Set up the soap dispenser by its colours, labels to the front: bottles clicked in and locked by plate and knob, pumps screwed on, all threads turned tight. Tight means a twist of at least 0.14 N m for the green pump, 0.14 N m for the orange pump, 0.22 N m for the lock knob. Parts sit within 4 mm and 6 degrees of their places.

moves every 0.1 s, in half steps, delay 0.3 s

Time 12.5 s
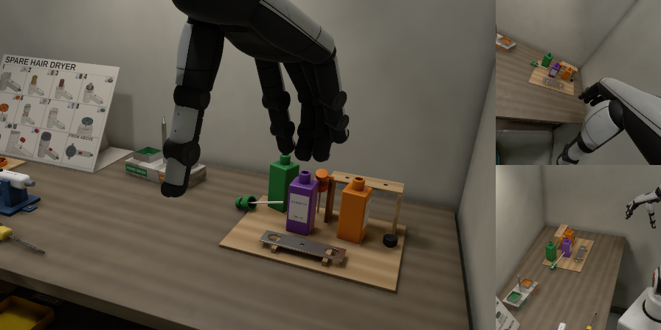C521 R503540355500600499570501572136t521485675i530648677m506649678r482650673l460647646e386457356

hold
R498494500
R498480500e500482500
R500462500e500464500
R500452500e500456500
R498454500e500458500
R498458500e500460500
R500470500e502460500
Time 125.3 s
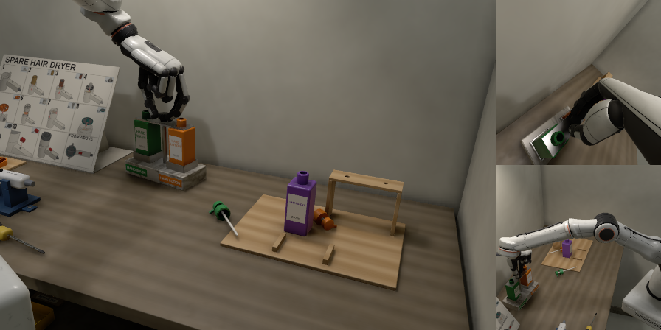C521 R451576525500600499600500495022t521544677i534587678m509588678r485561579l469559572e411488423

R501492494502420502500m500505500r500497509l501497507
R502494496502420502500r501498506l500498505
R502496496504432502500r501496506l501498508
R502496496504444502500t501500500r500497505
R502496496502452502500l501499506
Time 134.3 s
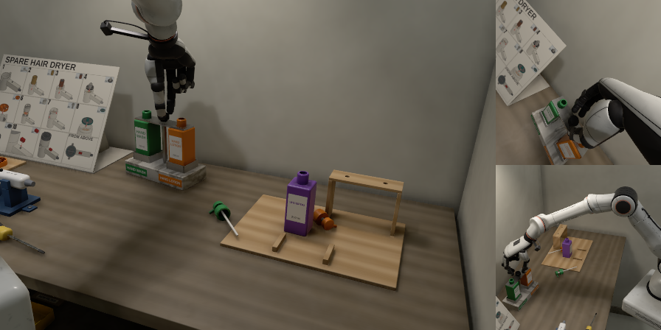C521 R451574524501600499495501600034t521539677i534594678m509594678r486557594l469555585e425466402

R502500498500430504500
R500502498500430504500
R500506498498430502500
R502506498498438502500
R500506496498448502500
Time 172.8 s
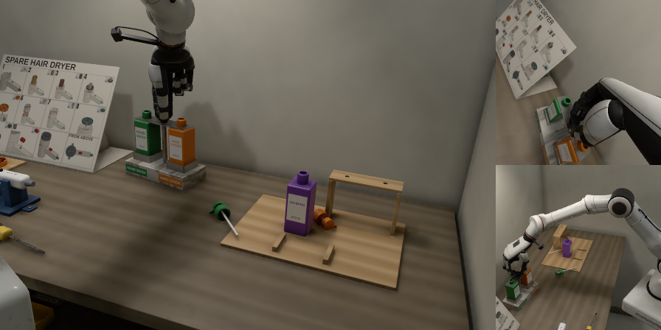C521 R451576525500600500482500598018t521545676i534584679m508584677r486558583l470557575e428469405

R500498496500540500500t504518495i497489496m500492497
R500498496500538498500t506521494i497487496m500489496r499502499
R500498496500536498500t507524493i497486495m500488495
R500498496500536498500
R500498496498536498500
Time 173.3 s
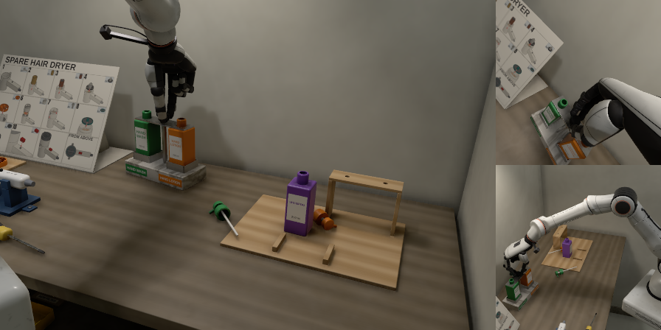C521 R451576525499600500509500600018t518545676i534584678m508585678r486560580l469560572e425467403

R500498498498536498500t509524493
R500498496500538498500
R500498496500540498500
R500498496498544500500
R500498498498554500500
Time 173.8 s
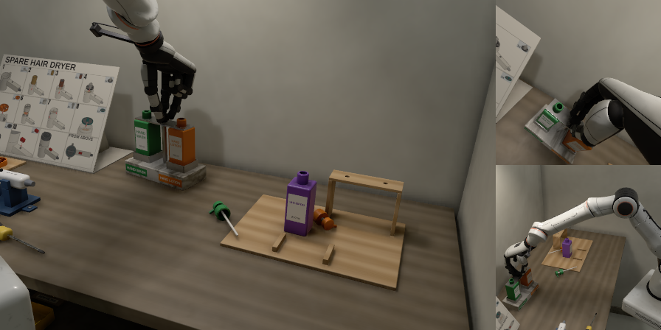C521 R451576525500600500541501591017t517546676i535583678m509585678r486561579l469560572e420465402

R500498498500558498500t511523493m499487494
R500498496500556496500
R502498496498546498500t514523493m499486494
R502498496498526498500
hold
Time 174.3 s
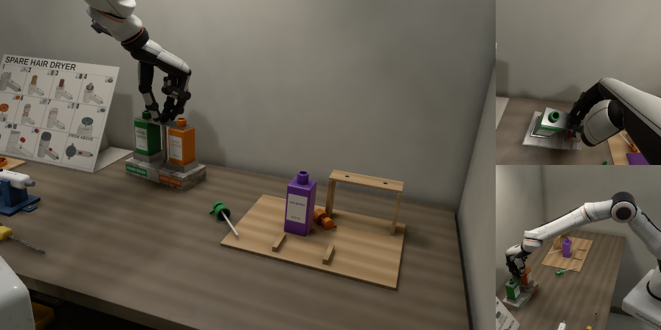C521 R450576525499600500577501563017t515546676i535582678m509586678r486561579l469560572e415467406

hold
R501498492500506500500t502520493i497491496m499486494
R501496492t500509498i499496499m500494498
R501488492498484500500t500499500i500501500m501500500
R503480492498460498500m500501500
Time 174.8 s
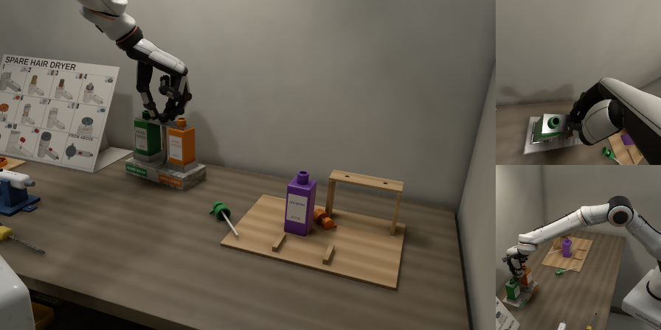C521 R450576526500600500587500550015t526547676i534581678m509586678r486561579l469560572e413470409

R503482492500446500500t500498500i500501500
R501490494500440502500t499498499i500500499m500502499
R502504496502444502500t500496500i500503500m500504500
R502514498502452500500t498494501i500511500m500506500r500500504l501497504
R504510498502470500500t497496501i500512500r500498505l500498504
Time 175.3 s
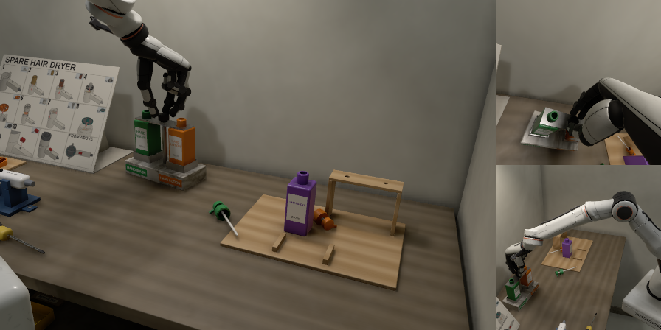C521 R450574525500600499568501573020t526545676i535584678m508588678r486561579l469560572e415467405

Rt496498500i499508500r500497510l501497508
Ri499501500r500499506l501499504
Rr500500505
Rt499502500m500497500r500499505l501499505
Rt499505500i500496500m500494499
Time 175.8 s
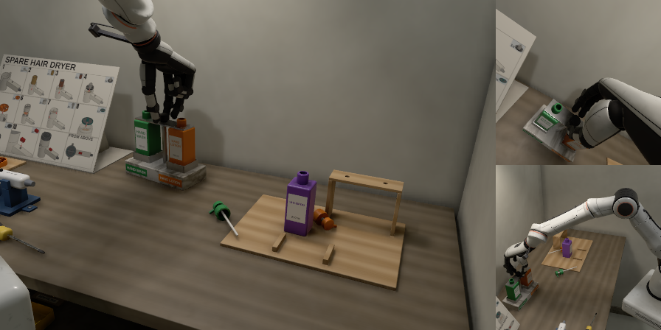C521 R451576525501600499544500590034t522539677i534596678m509594678r486558588l469556579e419465403

R500498496502498502500i500496500
Rt500504500i500496500m500495500
R502496496500502500500t500499500i500495500m500496500
Rm500496500
R500498498500502500500i500495500m500495500
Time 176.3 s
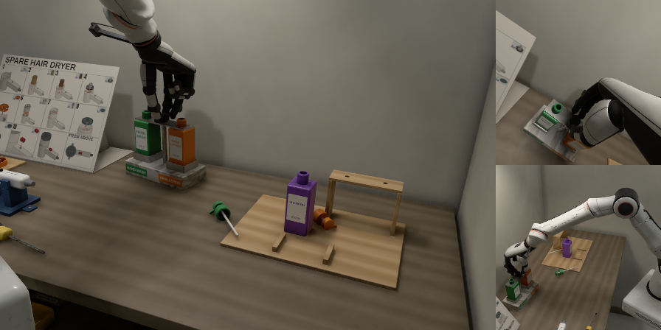C521 R451576525500600500543500590025t521543677i534591678m509589678r486557594l470555585e419465402

R500498498500502500500i500495500m501500500
R500498496500502500500t501507498i499497499m500497498r500500499l500501499
R500498496500502500500t502516496i498495498m500494497r500500496l501501497
R500498496500504500500t502522494i498491497m499490496l501501496
R500498496500512500500t501516496i499492497m500492497r500500496l501501496
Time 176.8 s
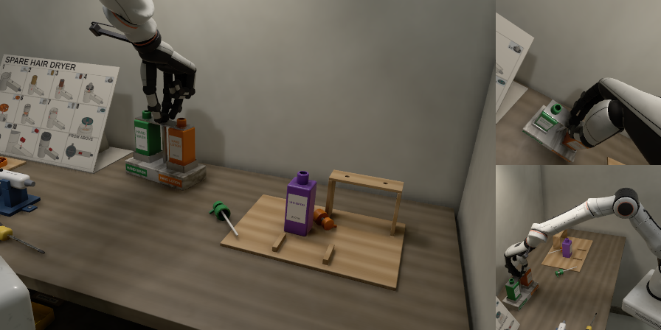C521 R451576525500600500545500589022t521542677i534585678m509585678r486557594l470555585e419465403

R500498496500522500500i499491497r500500496l501501496
R500498498500532500500t502515496r500501496
R498498498500540500500t503518495i498491497m499490496r500501496l500501497
R500498498500544498500t505520494i498490497m499489495r500501496l500500497
R500498496500544498500t507523493i498490496m499487494r500501496l500501497
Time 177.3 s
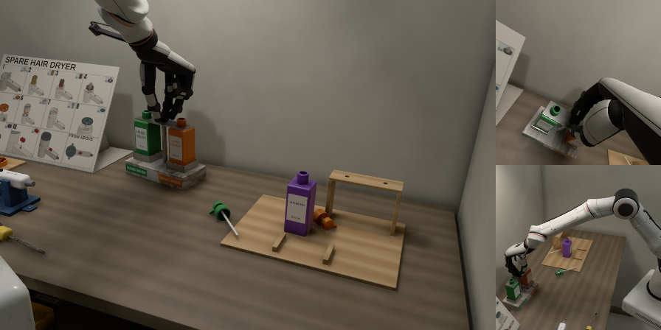C521 R451576525499600500556500583018t520545676i534585678m509585678r486557587l470557579e418465403

R500498496498540500500r500501496l500501497
R500498496498532500500t510522493l500501497
R498498498500520498500i497490497r499502498l500501498
hold
Rt512522494r499502499
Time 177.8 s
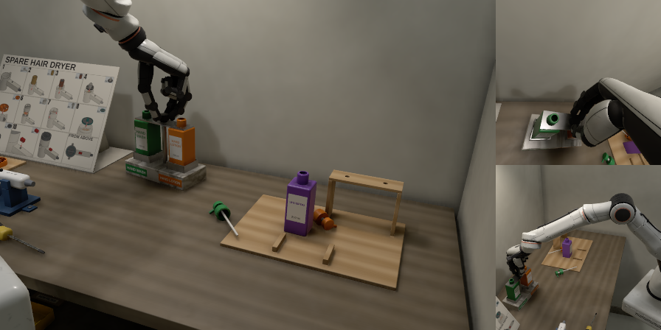C521 R451576525499600500583501556017t516546676i534584677m509584677r486558581l469558574e414468407

hold
Rt513522493
hold
Rt512519495i498491497m499489496
Rt505508498i499496499m500495498
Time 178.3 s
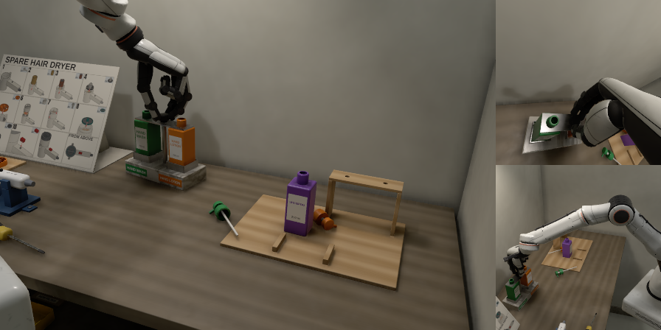C521 R451576525500600500586500551017t515546676i534584677m509585678r485560580l469559572e413470409

Rt500499500i500501500m500500499
Rt500499500m500501500
R500498496t501498500i500502500m500501500
Rt501498500i500502500m500502500
Rt501496500i500505500m500504500r500500501l500500501
